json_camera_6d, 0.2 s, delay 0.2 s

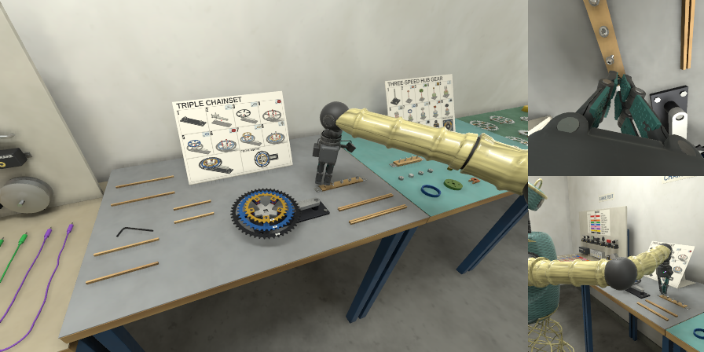R 211 9 821, 0 80 59, -24 58 -78, 8. Base. Camera 1385, 0 -81 -59
{"arm": {"position": [0.211, 0.009, 0.821], "rotation": [0.970, 0.142, -0.196, -0.242, 0.578, -0.779], "gripper": 0.008}, "base": [0.000, 0.000, 0.000]}

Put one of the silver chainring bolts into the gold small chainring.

{"arm": {"position": [0.190, -0.017, 0.770], "rotation": [0.996, -0.058, 0.066, 0.088, 0.589, -0.804], "gripper": 0.005}, "base": [0.000, 0.000, 0.000]}
